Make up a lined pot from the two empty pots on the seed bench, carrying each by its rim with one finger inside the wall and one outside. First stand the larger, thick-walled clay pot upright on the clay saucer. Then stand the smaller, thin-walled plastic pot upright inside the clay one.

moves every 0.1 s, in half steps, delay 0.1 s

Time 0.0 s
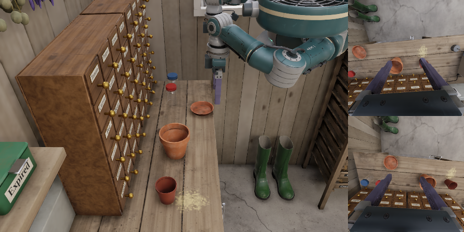C537 R535634520500600500493500400080e561585568 L529634446500600500493500400080e565590407

hold
R500504500 L500504500
R500512500e500512500 L500512500e500512500
R500526500e500528500 L500526500e500528500
R500540500e500540500 L500540500e500540500
R500550500e500546500 L500550500e502546500
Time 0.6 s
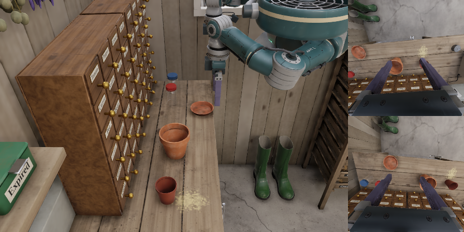C537 R535638520500600500493500400080e561590568 L529638446500600500493500400080e565594407

R500556500e500550502 L500556500e501550498
R500552500e500550502 L500552500e502548500
R500540500e500540500 L500540500e500540500
R500538500e500538500 L500538500e500538500
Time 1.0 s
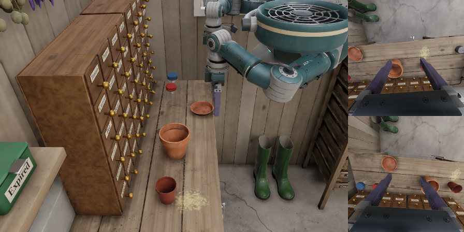C537 R535647520500600500493500400080e561598568 L529647446500600500493500400080e565602406

R500540500e500540500 L500540500e500540500
R500540500e500540500 L500540500e500540500
R500538500e500538500 L500538500e500538500
R500536500e500536500 L500536500e500538500
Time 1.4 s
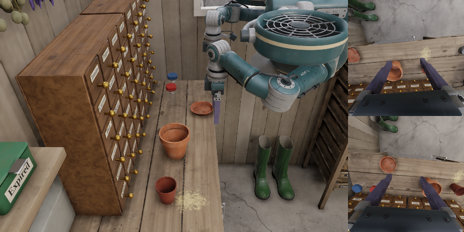C537 R535655520500600500493500400080e561606568 L529655446500600500493500400080e565610406

R500536500e500536500 L500536500e500538500
R500536500e500538500 L500536500e500536500
R500536500e500538500 L500536500e500536500
R500538500e500538500 L500538500e500538500
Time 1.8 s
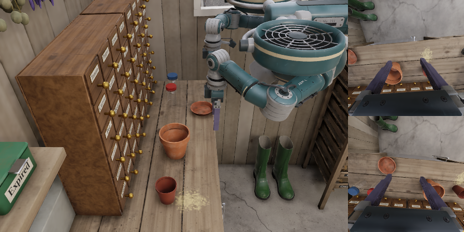C537 R535663520500600500493500400080e561613568 L529663446500600500493500400080e565617406

R500538500e500538500 L500538500e500538500
R500536500e500536500 L500536500e500536500
R500534500e500534500 L500534500e500534500
R500530500e500532500 L500530500e498534500
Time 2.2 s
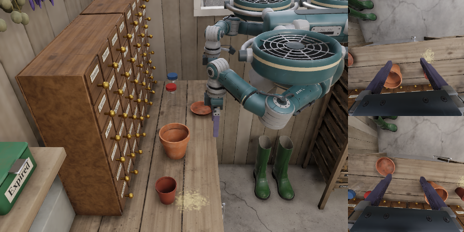C537 R535671520500600500493500400080e561622568 L529671446500600500493500400080e565626406

R500520500e500526498 L500520500e498530500
Le497516503
hold
hold
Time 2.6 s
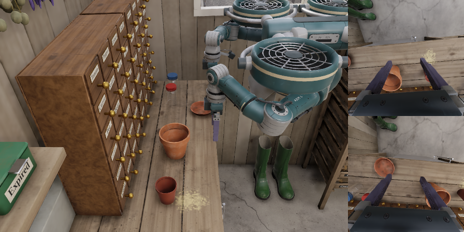C537 R535674520500600500493500400080e561625568 L529674446500600500493500400080e565630407

hold
hold
R493502524 L481510507501502506460
R487502550 L458518514503506514460
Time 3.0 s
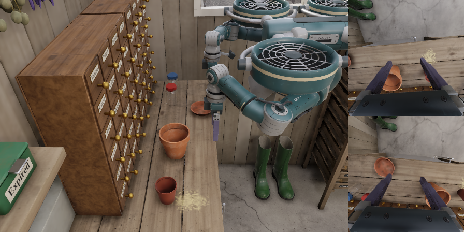C537 R534674522500600500493500400080e562626569 L528675446499600500493500400080e565630407

R480500581 L432528524503508522460
R476500598 L414534528504510528460
R470500610 L405538533505512532464
R471502612 L403538533506514534500
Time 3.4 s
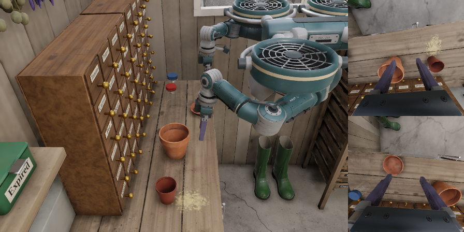C537 R530674540500600499493499400080e567626579 L513681452483598504486501401048e562633411

R471502612 L401538534506512534500
R473500611 L405534533505512532500
R470500610 L417530530505510530500
R470500610 L430524525504508526500
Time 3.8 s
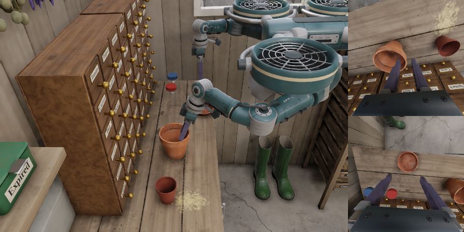C537 R525674559500600499493499400080e572627585 L496687457465593509478501402030e559637415

R475500596 L449518518502506518500
R478500583 L466512512501504512500
R483500559 L483506506500504508500
R487500540 L494502501
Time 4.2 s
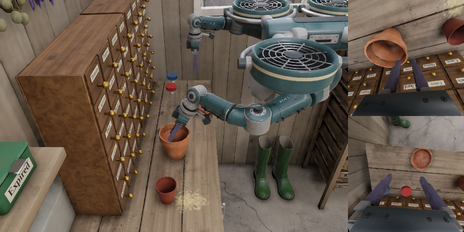C537 R520674579500600499493499400080e574626587 L487691461455589512474500403030e557640420

R492500520 L498500499500500502500
hold
hold
hold
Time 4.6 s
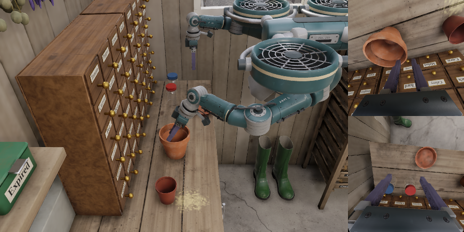C537 R519674582500600500493500400080e573626587 L487691461455588512474500403030e557640419

hold
L500516500
L500530500
L500540502
L500540500
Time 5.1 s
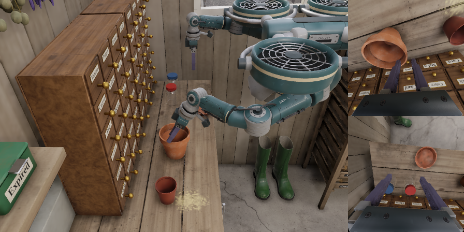C537 R519674582500600500493500400080e573626587 L487694461455588512474500403030e558642420

L500534500
L500526500
L500514502
hold
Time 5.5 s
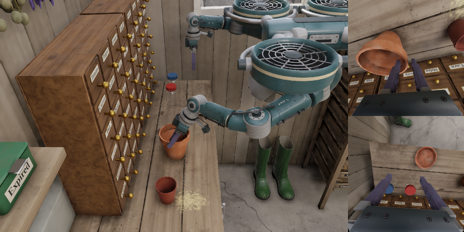C537 R519674582500600500493500400080e573626587 L487701461455588512474500403030e558645420

hold
L500500500500500500470
hold
hold
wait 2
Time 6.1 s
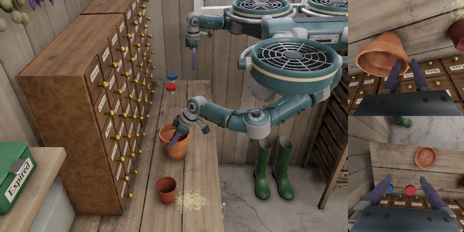C537 R519674582500600500493500400080e573626587 L487701461455588512474500403022e558645420

hold
hold
hold
hold
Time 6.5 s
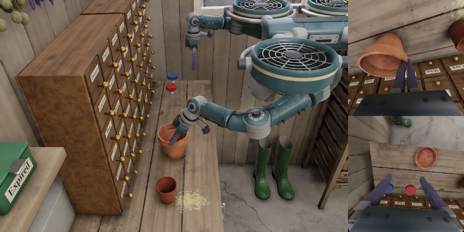C537 R519674582500600500493500400080e573626587 L487701461455588512474500403004e558645420

L500500498
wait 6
L500474502
L505448511
L517438547502504500500
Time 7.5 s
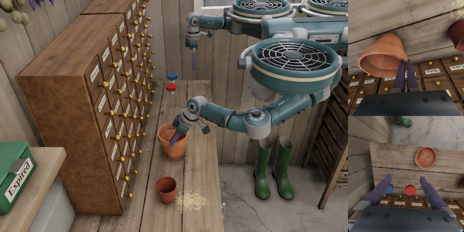C537 R519674582500600500493500400080e573626587 L487700461455588512474499403004e558644420

L531450579502508500500
L543472603502510501500
L547490612502512501500
L550500616502512500500
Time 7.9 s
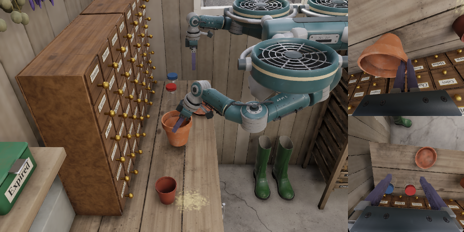C537 R519674582500600500493500400080e573626587 L492690474455588513470499404004e555640424

L550502616502512500500
L549502612502510500500
L549502614504512499500
L549502614504512499500
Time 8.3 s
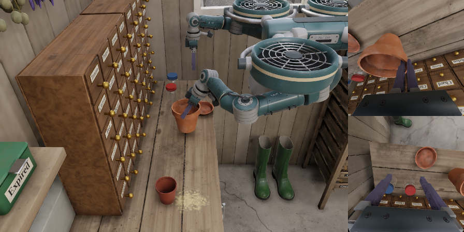C537 R519674582500600500493500400080e573626587 L504691499456588516463498407004e551641440

L550502616502512501500
L549502612502510501500
L548500610502512500500
L544500601502510500500
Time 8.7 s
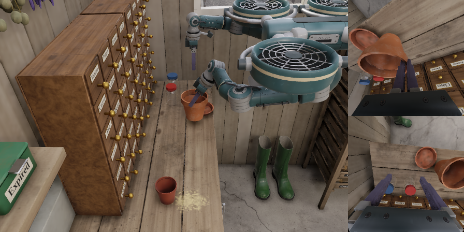C537 R519674582500600500493500400080e573626587 L513692522457588520456499410004e552641458

L539500587502510500500
L530500567
L519498545504506499500
L507498523
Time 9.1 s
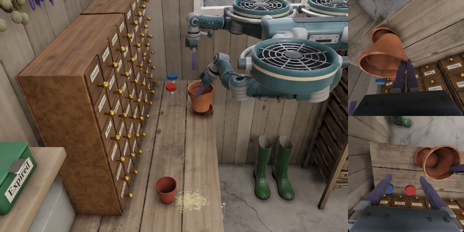C537 R519674582500600500493500400080e573626587 L521693538458588522451499413004e556640471

hold
hold
hold
L500512500504500499500
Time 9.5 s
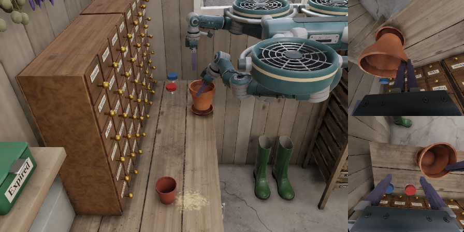C537 R519674582500600500493500400080e573626587 L521693540459588523450499414004e556641471

L500526502
L500530502504500501500
L500522500
L500516500
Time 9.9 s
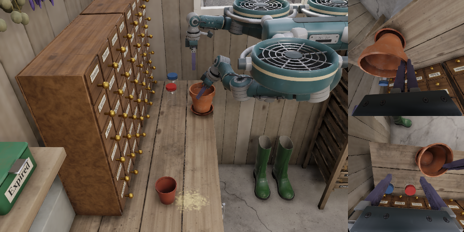C537 R519674582500600500493500400080e573626587 L521697540458587525450501414004e557643471

L500514500
hold
L500502500500500500518
hold
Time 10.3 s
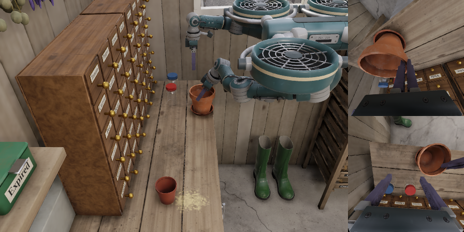C537 R519674582500600500493500400080e573626587 L521700540458587525450501414004e557644470

hold
hold
hold
hold
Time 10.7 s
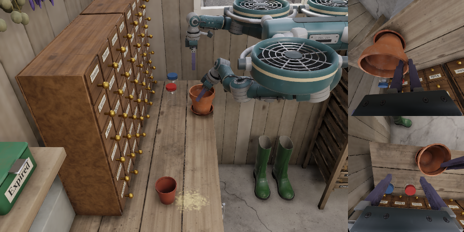C537 R519674582500600500493500400080e573626587 L521700540458588525450501413022e557644471

hold
hold
L500476498
L495452489500498500500e491484488
R500500500 L486444456502492500500
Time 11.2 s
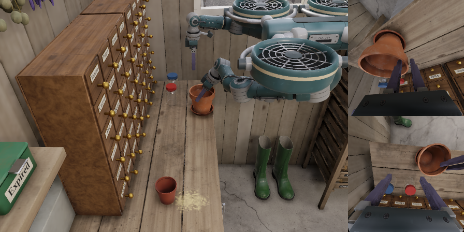C537 R519674582500600500493500400080e573626587 L521699540458587525450501414022e557644470

L478458423502488501500
L470480398502484501500
L468498390502482501500
L467508387502482501500
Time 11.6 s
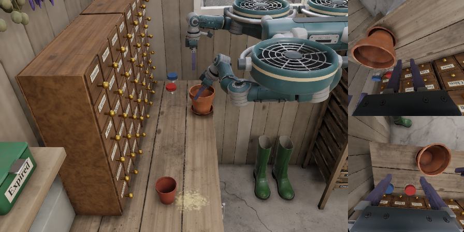C537 R519674582500600500493500400080e573626587 L517690524456587523458502409022e551642453

L469512384503482503500
L469512384503482503500e510514403
L469512386502482501500e518514410
L468510388502484501500
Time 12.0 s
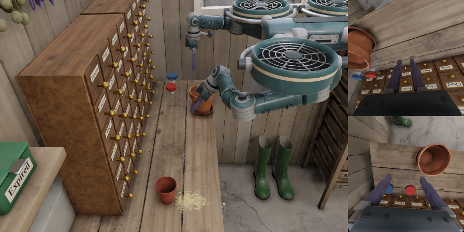C537 R519675582500600500493500400080e573626587 L510692501451585519469504405022e553644433

L468510388502484501500
L468510388502482501500
L469512386502482501500
L469510386503482503500
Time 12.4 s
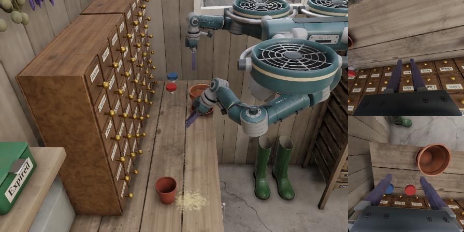C537 R519674582500600500493500400080e573626587 L505694482449584516479505402022e557644421

L469510384503482503500
L467510385503482503500
L467510385503482503500
L469510386502482501500
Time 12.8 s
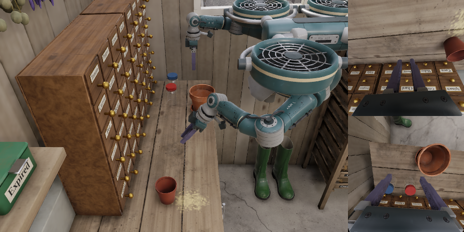C537 R519674582500600500493500400080e573626587 L497696456445583511492508401022e567643406

L469510386502482501500
L470510388503482503500
L469510386503482503500
L469510386503482503500
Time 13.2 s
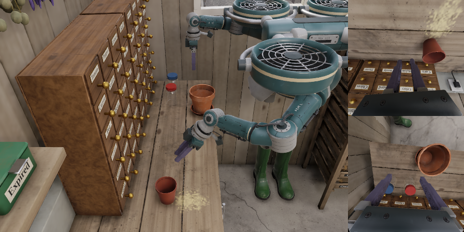C537 R519674582500600500493500400080e573626587 L491698433443582506504510401022e573642401

L468510388503482503500
L472508398502484501500
L477508413500486502500
L483506438500490502500
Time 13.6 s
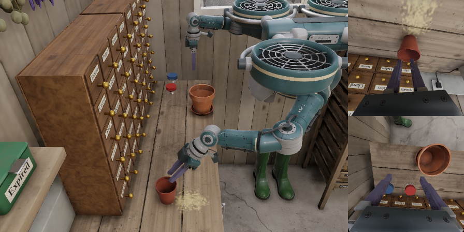C537 R519674582500600500493500400080e573626587 L485700412441581501515512402022e574642400

L488504458500494502500
L493502477
hold
hold
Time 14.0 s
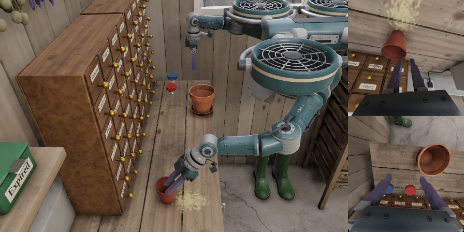C537 R519674582500600500493500400080e573626587 L483701404440580499518513403022e573643401

hold
hold
hold
L500500502
hold
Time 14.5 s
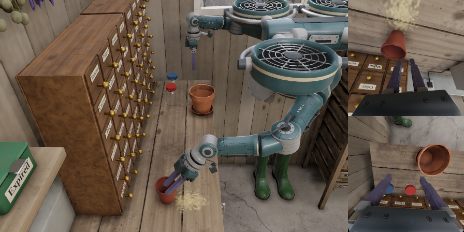C537 R519674582500600500493500400080e573626587 L483701404440580499518513403022e573643401

L500500502
hold
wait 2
L500514502
L501528504
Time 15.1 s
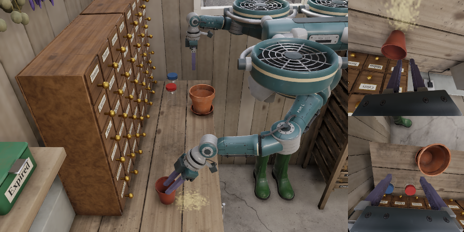C537 R519674582500600500493500400080e573626587 L483701405440580499518513403022e573643401

L501538506
L499538504
L499532504
L499524504
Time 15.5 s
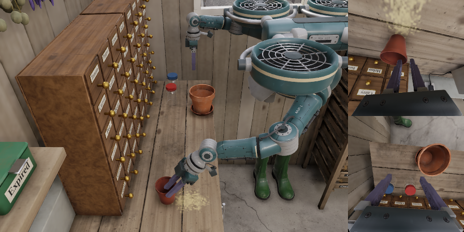C537 R519674582500600500493500400080e573626587 L483708405440580499519513403022e572646402

L500514502
hold
L500500500
L500500500500500500497
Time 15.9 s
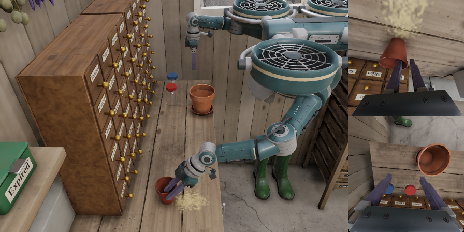C537 R519674582500600500493500400080e573626587 L483710406440580499519513403022e572647403

hold
L500500500500500500496
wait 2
L500500500500500500497
hold
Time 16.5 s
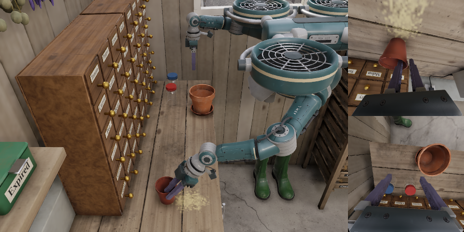C537 R519674582500600500493500400080e573626587 L483710406440580499519513403015e572647403

L500500500500500500497
hold
L500500500500500500497
hold
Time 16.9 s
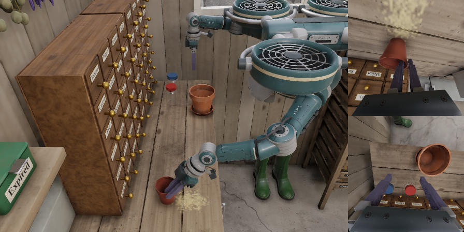C537 R519674582500600500493500400080e573626587 L483710406440580499519513403008e572647403

L500500500500500500497
hold
hold
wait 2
L500474502
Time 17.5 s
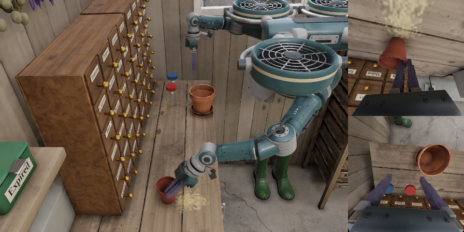C537 R519674582500600500493500400080e573626587 L483710406440580499519513403007e572647403

L503450512500502500500
L509432537500508500500
L516436568498514499500
L522450593498518499500
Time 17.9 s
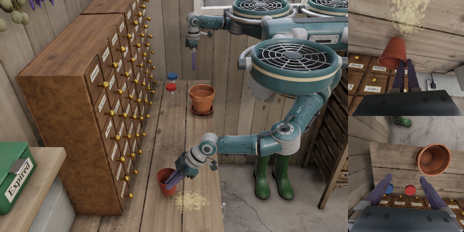C537 R519674582500600500493500400080e573626587 L485699413441580502514512402007e574642400

L525466607498522500500
L529476614498524500500
L529478614500524498500
L529478614500524498500
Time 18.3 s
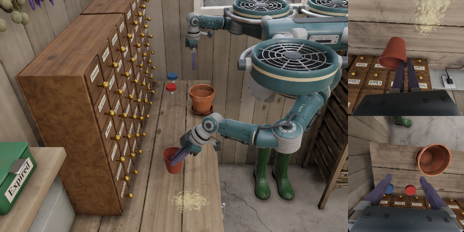C537 R519674582500600500493500400080e573626587 L490693435442581509499510401007e573641401

L529478612498524499500
L529478614498524500500
L529478616500524500500e465492533
L529476614500524498500e464492537
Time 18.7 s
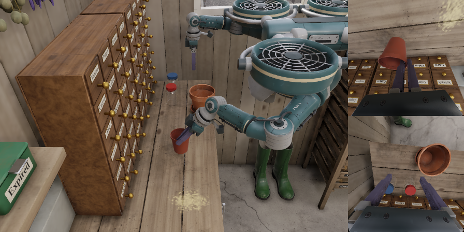C537 R519674582500600500493500400080e573626587 L496689457444581517483509402007e567641406

L529476612498524499500e460492547
L529476612498524499500
L529478612498524500500
L531478614500524500500
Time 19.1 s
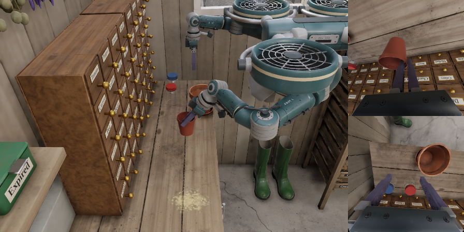C537 R519674582500600500493500400080e573626587 L502684480448582525467507406007e559639416

L531478614498524499500
L531476614498526499500
L529476612498524499500
L529478612500524500500
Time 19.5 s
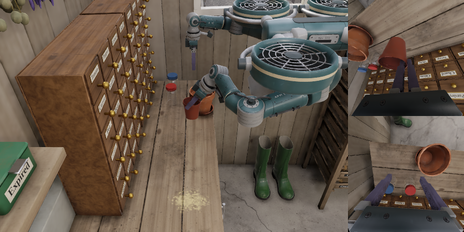C537 R519674582500600500493500400080e573626587 L507680500452582531453506412007e554638427

L530478612500524500500
L530480612500524500500
L531484614498524499500
L531488614498524500500
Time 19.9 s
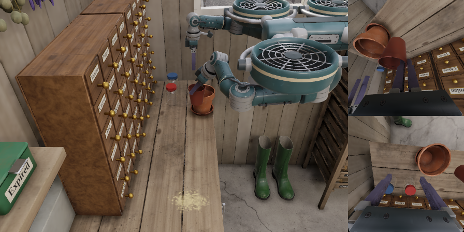C537 R519674582500600500493500400080e573626587 L514676525459583538438505421007e550634449

L530490612498524500500
L528494600500522500500
L522496585500518500500
L517498564500514500500
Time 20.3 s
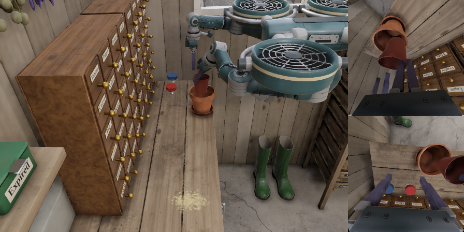C537 R519674582500600500493500400080e573626587 L520674545465584542427504432007e553632467

L510498543500510500500
L505498521
hold
hold
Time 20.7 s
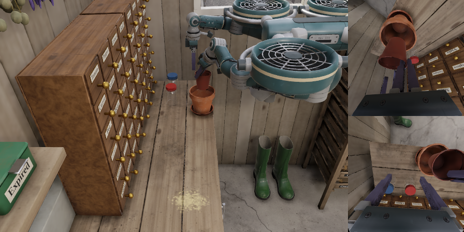C537 R519674582500600500493500400080e573626587 L521674551468584543424504435007e556631472

hold
hold
hold
L500500498
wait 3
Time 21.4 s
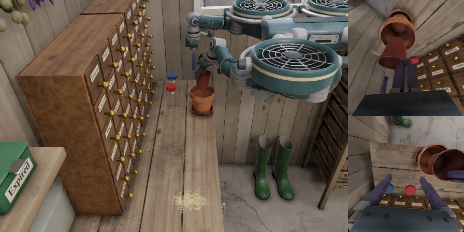C537 R519674582500600500493500400080e573626587 L521674551467584543424504435007e555631472

L500526500502500500500
L500556502
L500584502502500500500
L500594502502500501500
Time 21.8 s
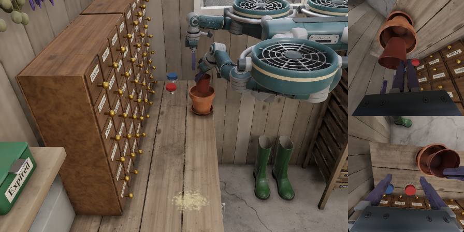C537 R519674582500600500493500400080e573626587 L521683551467584544424505435007e555636471

L500596500
L500592498e513554501
L500572500
L500554500
